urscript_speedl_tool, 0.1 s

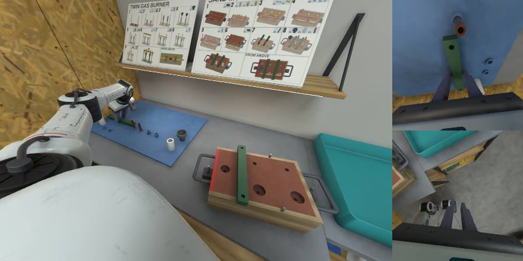R 396 280 -112, 0 100 0, 51 1 -86, 20. L -478 446 696, -48 85 23, -43 -1 -90, 39. Base. Head 45 38. Camera 478, 0 61 79, 100 0 0

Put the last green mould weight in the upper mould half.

speedl(in_tool([0.000, 0.000, 0.000, 0.00, 0.00, 0.00]), a=5) # right
rq_move(215) # right
speedl(in_tool([0.000, 0.000, 0.000, 0.00, 0.00, 0.00]), a=5) # left
rq_move(178) # left
set_base([0.000, 0.000, 0.00])
set_head([0.00, 0.00])
